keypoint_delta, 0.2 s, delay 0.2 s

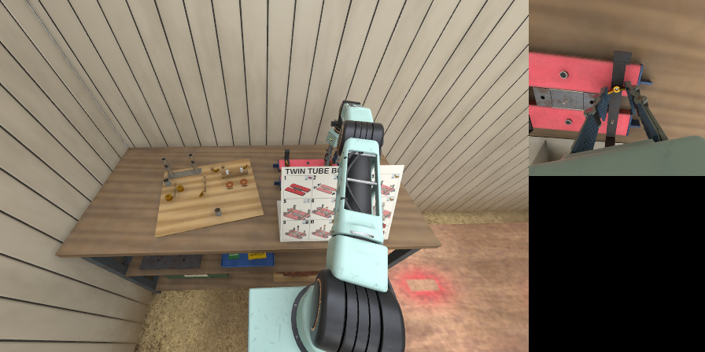R 336 672 697, 0 100 0, 92 0 39, 35. Base. Head -2 48. Camera 729, 0 75 66, 100 0 0

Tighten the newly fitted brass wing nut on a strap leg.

R501500500532500531466500468 B500500500
